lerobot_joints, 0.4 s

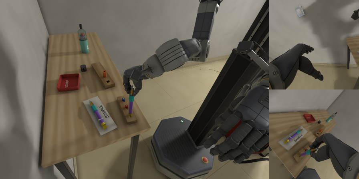R joints -54 54 19 51 -56 -105 89, 514 63 952, 2 -2 -100, 49 -87 3, 8, tips 15 34 124, 24 55 125, 6 59 125, -10 42 56, -22 42 51. L joints 33 -1 -1 141 9 -87 11, 377 331 1043, 34 -7 -94, -78 -58 -24, 96, tips 15 12 123, 21 -106 124, 4 -106 125, -13 -107 122, -28 -104 102. Torso joints 644. Base. Camera 629 454 1323, -23 -71 -66, -97 25 7
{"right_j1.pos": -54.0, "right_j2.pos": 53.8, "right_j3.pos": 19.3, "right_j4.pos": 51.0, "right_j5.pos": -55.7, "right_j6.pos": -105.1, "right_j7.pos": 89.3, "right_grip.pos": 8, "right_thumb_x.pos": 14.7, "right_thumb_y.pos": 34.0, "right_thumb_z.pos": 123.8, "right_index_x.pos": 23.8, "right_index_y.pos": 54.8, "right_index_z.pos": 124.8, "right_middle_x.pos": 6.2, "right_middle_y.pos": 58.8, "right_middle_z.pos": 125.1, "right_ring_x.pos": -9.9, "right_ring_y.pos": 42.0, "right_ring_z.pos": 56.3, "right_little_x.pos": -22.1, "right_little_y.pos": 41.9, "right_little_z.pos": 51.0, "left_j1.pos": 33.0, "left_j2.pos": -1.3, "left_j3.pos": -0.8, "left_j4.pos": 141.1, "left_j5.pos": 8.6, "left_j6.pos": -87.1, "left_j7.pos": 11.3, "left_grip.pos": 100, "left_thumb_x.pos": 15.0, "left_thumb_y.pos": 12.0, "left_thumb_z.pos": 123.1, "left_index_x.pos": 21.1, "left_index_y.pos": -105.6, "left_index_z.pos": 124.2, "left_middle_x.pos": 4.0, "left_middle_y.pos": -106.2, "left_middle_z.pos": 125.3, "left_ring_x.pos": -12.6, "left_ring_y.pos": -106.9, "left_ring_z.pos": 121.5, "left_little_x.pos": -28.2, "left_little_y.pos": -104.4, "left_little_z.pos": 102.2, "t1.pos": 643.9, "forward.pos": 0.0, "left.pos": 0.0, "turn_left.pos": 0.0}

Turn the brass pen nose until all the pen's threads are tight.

{"right_j1.pos": -48.3, "right_j2.pos": 69.0, "right_j3.pos": 25.6, "right_j4.pos": 22.5, "right_j5.pos": -56.2, "right_j6.pos": -112.5, "right_j7.pos": 122.1, "right_grip.pos": 0, "right_thumb_x.pos": 16.6, "right_thumb_y.pos": 48.5, "right_thumb_z.pos": 119.1, "right_index_x.pos": 22.5, "right_index_y.pos": 49.5, "right_index_z.pos": 122.8, "right_middle_x.pos": 5.7, "right_middle_y.pos": 49.8, "right_middle_z.pos": 121.4, "right_ring_x.pos": -10.0, "right_ring_y.pos": 41.3, "right_ring_z.pos": 56.5, "right_little_x.pos": -21.8, "right_little_y.pos": 41.9, "right_little_z.pos": 50.9, "left_j1.pos": 33.0, "left_j2.pos": -1.3, "left_j3.pos": -0.7, "left_j4.pos": 141.2, "left_j5.pos": 8.7, "left_j6.pos": -87.2, "left_j7.pos": 11.3, "left_grip.pos": 100, "left_thumb_x.pos": 15.0, "left_thumb_y.pos": 11.9, "left_thumb_z.pos": 123.1, "left_index_x.pos": 21.1, "left_index_y.pos": -105.6, "left_index_z.pos": 124.2, "left_middle_x.pos": 4.0, "left_middle_y.pos": -106.2, "left_middle_z.pos": 125.3, "left_ring_x.pos": -12.6, "left_ring_y.pos": -106.9, "left_ring_z.pos": 121.5, "left_little_x.pos": -28.2, "left_little_y.pos": -104.3, "left_little_z.pos": 102.2, "t1.pos": 643.7, "forward.pos": 0.0, "left.pos": -0.2, "turn_left.pos": 0.0}
